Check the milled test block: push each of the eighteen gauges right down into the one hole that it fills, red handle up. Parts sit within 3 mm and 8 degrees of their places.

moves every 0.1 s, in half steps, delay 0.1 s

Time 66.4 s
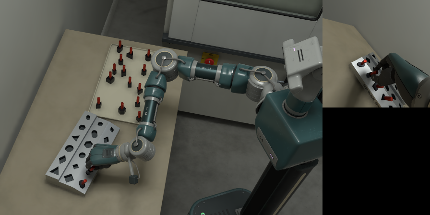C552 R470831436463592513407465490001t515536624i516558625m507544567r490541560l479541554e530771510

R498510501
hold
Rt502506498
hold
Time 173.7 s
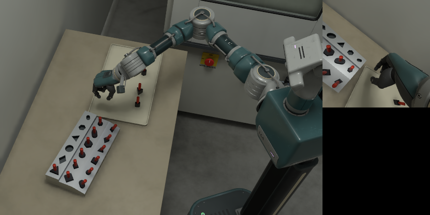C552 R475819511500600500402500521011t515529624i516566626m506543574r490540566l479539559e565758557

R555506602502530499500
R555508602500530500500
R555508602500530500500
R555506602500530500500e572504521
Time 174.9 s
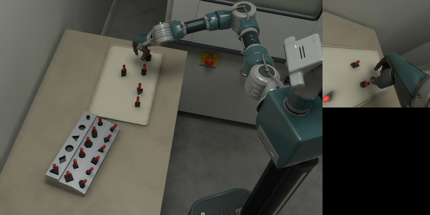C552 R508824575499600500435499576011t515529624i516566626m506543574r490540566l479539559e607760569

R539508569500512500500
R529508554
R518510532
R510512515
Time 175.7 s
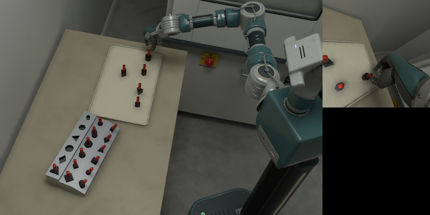C552 R518828593499600500442499582011t515529624i516566626m506543574r490540566l479539559e614759569

hold
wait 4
R497500497
hold
hold
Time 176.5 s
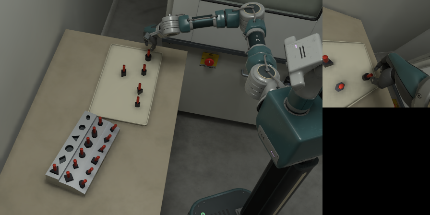C552 R517829593499600500442499582011t515529624i516566626m506543574r490540566l479539559e614760569

hold
R500510497
R500524497502500499500
R502534499
R502538499
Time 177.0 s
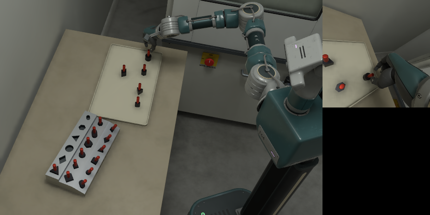C552 R517831592499600501442499582011t515529624i516566626m506543574r490540566l479539559e613760570

R502530499
R500520497
hold
R502502499
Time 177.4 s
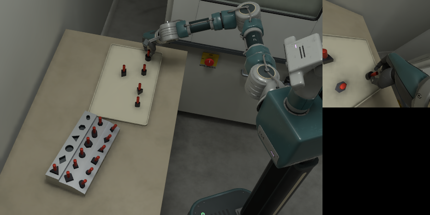C552 R517837593499600501442499582011t515529624i516566626m506543574r490540566l479539559e611760570

hold
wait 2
R503498500
hold
hold
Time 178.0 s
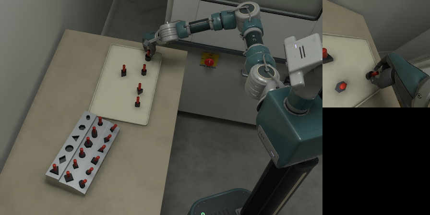C552 R517838593499600501442499582011t515529624i516566626m506543574r490540566l479539559e611760570

hold
Rt501505500i500495500
hold
Rt500505500i500495500
Rt500505500i500494500
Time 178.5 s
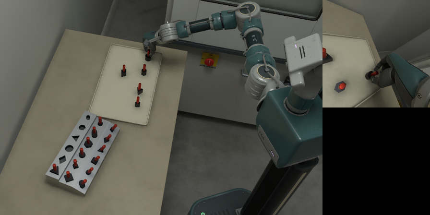C552 R517838593499600501442499582006t515532625i516563626m506543574r490540566l479539559e611760570

Rt500499500i501495500
Rt500499500i501494500
Rt500504499i500496499
Rt501509497i501493497m500500497r500500498l500500498
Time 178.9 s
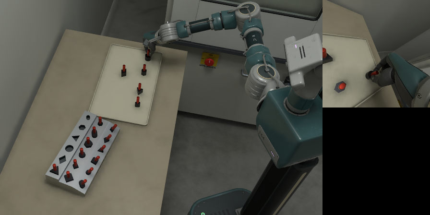C552 R517838593499600501442499582003t515533625i516558626m506543574r490540566l479539559e611760570

R503496497t501510497r500500497
R503490497i501492497m500500497l501500497
R500482497t500508498m500500497r500500497
R500474497m500500497r500500497l501501498
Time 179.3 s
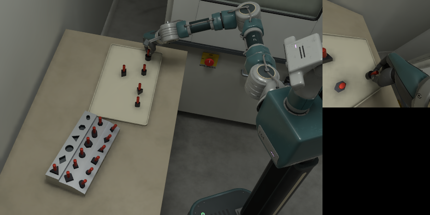C552 R518837593499600501442499582001t515535624i516557625m506543572r490540564l479539557e611760570

R499460493i501492498m500500497l500500498
R494446484m500500497r500500497l500500498e510504500
R485440466500496500500m500500497l500500498
R474440446500492500500
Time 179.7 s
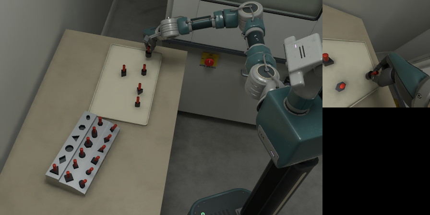C552 R517830592499600501442499582001t515535624i516557626m506544568r490540561l479539555e613759570

R462446425499488498500m500500497r500501498l500501499
R453456412499484498500
R448466403500482500500
R449476400500482500500m500501499r499501499l500501499
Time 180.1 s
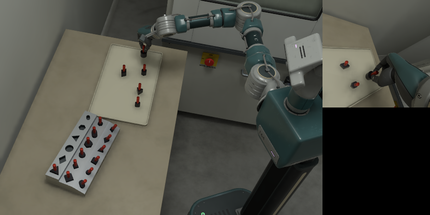C552 R510819578499600500436499577001t515535624i516557626m506544565r490541558l479540553e609759570

R449482400500482500500
R447488398500482500500
R447490398500480500500
R449494397500480500500
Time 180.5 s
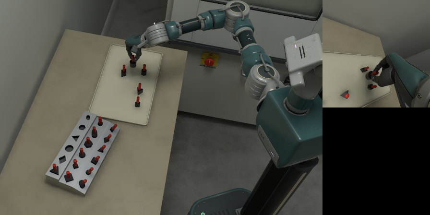C552 R499815558499600501427499568001t515535624i516557626m506545564r490541557l478541552e596758568

R450494399498482501500
R450492399498482501500
R449492400500482500500
R447492398500482500500
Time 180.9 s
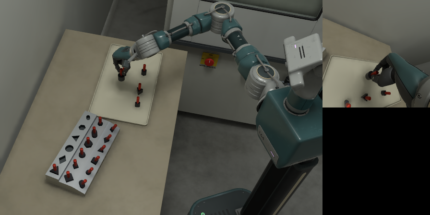C552 R487814537499600500418499557001t515535624i516557626m506545564r490541557l478541552e581758564

R449494397500482500500
R450492399498480501500
R451492400498480501500
R451492400500482500500
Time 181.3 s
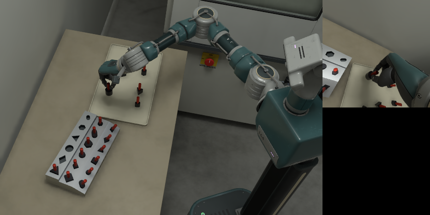C552 R476813516500600500411500546001t515535624i516557626m506545564r490541557l478541552e565759556

R450492399500482500500
R447492398500482503500
R449494400500482503500
R450496399500482500500
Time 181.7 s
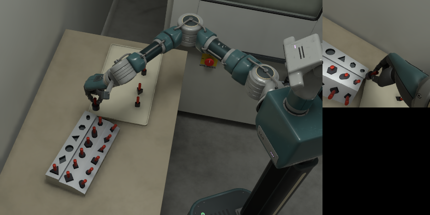C552 R465812495500600500406500534001t515535624i516557626m506545564r490541557l478541552e550760544

R450500399500482500500e441480425
R450504399498482501500e445480421
R454504406500484503500e454494422
R460514417500488503500e462512425
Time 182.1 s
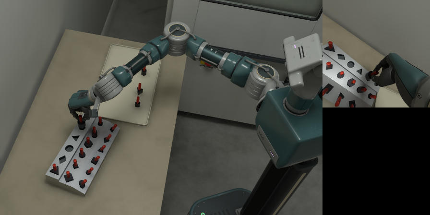C552 R454813475500600500402500521001t515535624i516557626m506545564r490541557l478541552e538757529

R468520433500492503500e469512435
R479528452
R490528472
R495524488
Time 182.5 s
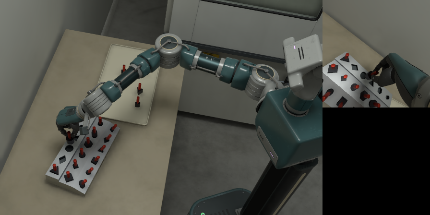C552 R446817460500600500401500515001t515535624i516557626m506545564r490541557l478541552e531760515

R500516497
R503508500
R504502499
hold
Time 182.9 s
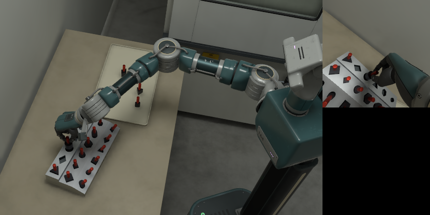C552 R445821459499600499401499515001t515535624i516557626m506545564r490541557l478541552e530762513

hold
hold
hold
hold
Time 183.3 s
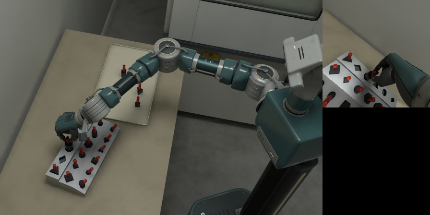C552 R445822459499600499401499515001t515535624i516557626m506545564r490541557l478541552e530762513

hold
hold
R504496499
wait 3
R504502499500500503500
R506508498499500506500
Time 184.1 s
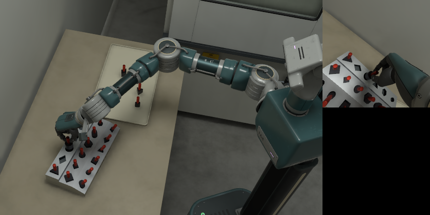C552 R445821459499600499401499515001t515535624i516557626m506545564r490541557l478541552e531762514

R506512498
R504510499
R503510500501500502500
R503510500
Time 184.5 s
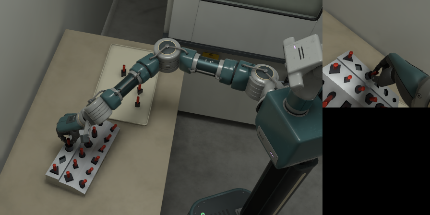C552 R446824459497600499401497515001t515535624i516557626m506545564r490541557l478541552e531763514

R503510497
R503510497
hold
hold
